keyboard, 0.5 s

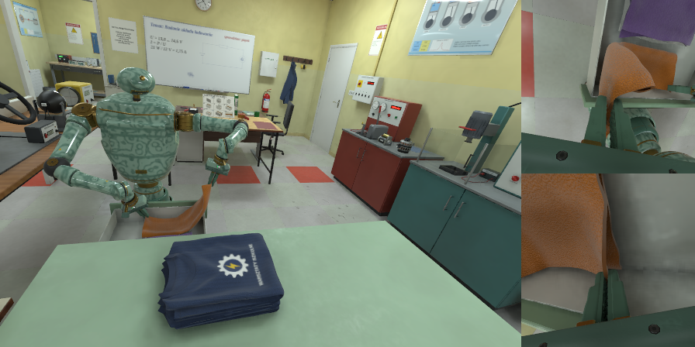R -500 765 997, 30 88 37, -89 40 -23, 3. L -180 556 1034, -29 95 -7, -93 -30 -22, 7. Base. Camera 1459, 5 41 91, 99 -13 0

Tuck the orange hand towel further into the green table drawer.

R> d7 f21 w2 k2 j2 L> a2 f5 x2
